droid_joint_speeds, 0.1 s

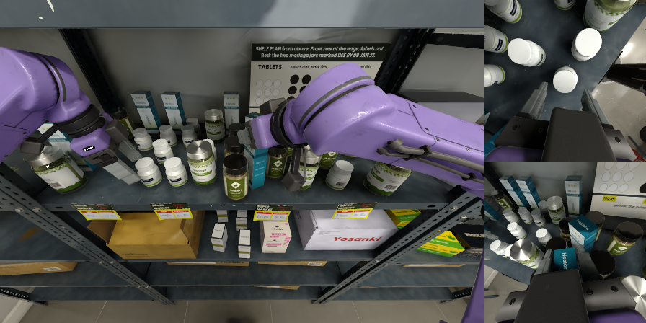R joints 121 42 104 121 -72 -92 88, 457 -25 1362, 74 36 -56, 44 -90 1, 46. L joints 115 67 104 108 -17 -135 29, 435 270 1284, 17 -18 -97, -93 -35 -10, 68. Torso joints 825. Base. Head 0 40. Camera 136 0 1551, 77 0 -64, 0 -100 0

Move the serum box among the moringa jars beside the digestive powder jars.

[0.01, -0.02, -0.01, -0.01, 0.00, 0.00, 0.01, 0.43, -0.04, -0.19, 0.00, -0.10, 0.05, -0.13, -0.01, 0.27, 0.000, 0.000, 0.000, 0.00, 0.00, 0.00]
